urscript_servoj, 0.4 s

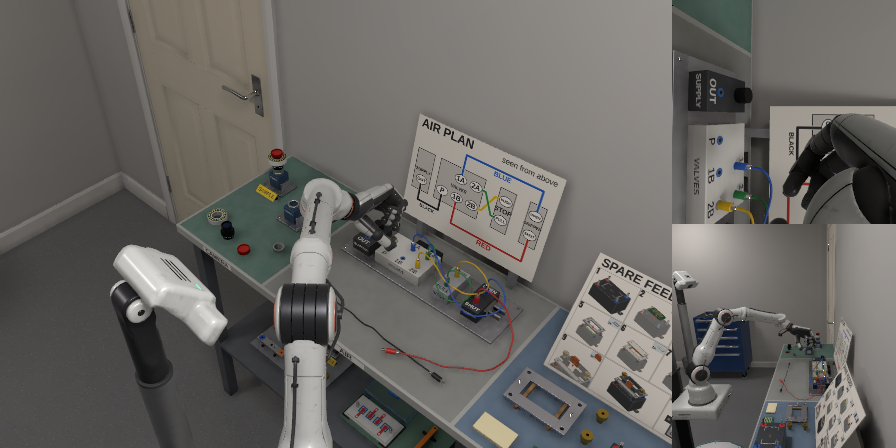R joints -40 26 82 -74 57 9, 713 310 165, 37 -61 -70, 85 53 -2, 13, tips 25 42 155, 25 91 156, 9 62 105, -14 57 94, -30 55 85. Torso joints 430. Base. Camera -298 -419 1307, 55 51 -66, 67 -74 -1
servoj([-0.6981, 0.4485, 1.4353, -1.2922, 0.9887, 0.1496])
rq_move(231)
set_thumb([0.025, 0.042, 0.155])
set_index([0.025, 0.091, 0.156])
set_middle([0.009, 0.062, 0.105])
set_ring([-0.014, 0.057, 0.094])
set_little([-0.030, 0.055, 0.085])
set_torso([0.430])
set_base([0.000, 0.000, 0.0000])

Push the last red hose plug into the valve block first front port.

servoj([-0.5611, 0.2198, 1.6405, -0.7802, 0.7870, -0.0535])
set_thumb([0.024, 0.043, 0.155])
set_base([0.000, 0.000, -0.0002])
